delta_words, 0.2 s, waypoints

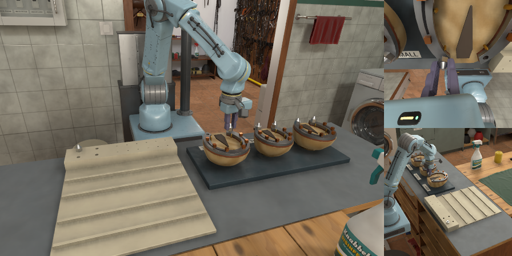R 136 363 775, 1 100 2, -87 2 -49, 17. Base. Camera 486, 1 44 90, 100 -3 0

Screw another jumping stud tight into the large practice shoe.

R left 1 down 2 away 1 tipaway 1 cw 12 close 17 B500500500
